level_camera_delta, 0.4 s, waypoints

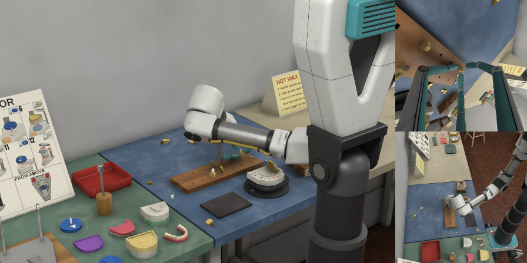R 113 835 1674, 34 76 55, 50 -64 58, 24, tips 0 -15 198, 17 10 199, -18 10 199. Base. Camera 869, 0 42 91, 100 1 0

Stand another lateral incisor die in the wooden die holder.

R500501501465511526516t500476505i500499500m500500500 B500500500
